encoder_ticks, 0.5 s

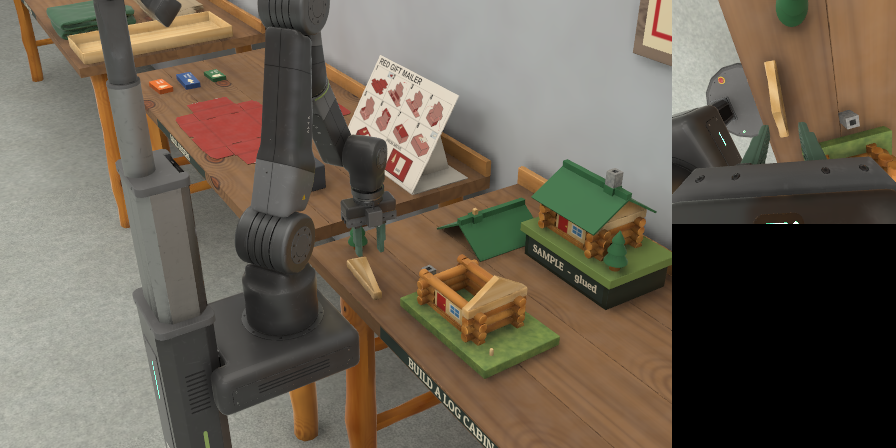R joints -32 23 128 -1 29 -46, 311 80 101, 0 -1 -100, 98 -18 0, 39. Torso joints 488. Base. Camera -432 -1228 1036, 39 77 -50, 88 -47 -4
1680,2311,3502,2035,2381,1522,39,488,0,0,2048

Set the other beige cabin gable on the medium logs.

1631,2325,3505,2046,2361,1502,39,488,0,0,2048
